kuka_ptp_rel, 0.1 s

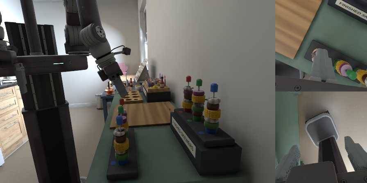R joints -17 8 32 124 0 16 32, 309 -114 230, 0 0 -100, -26 -97 0, 94. L joints -6 36 19 107 -59 27 -43, 439 238 186, 9 39 -92, 97 -25 -1, 0. Torso joints 885. Base. Camera 921 -23 317, -81 55 -23, 57 82 -4

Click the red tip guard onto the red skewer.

L: PTP_REL {A1 -0.14, A2 0.47, A3 0.46, A4 -0.50, A5 -0.62, A6 -0.18, A7 0.85}
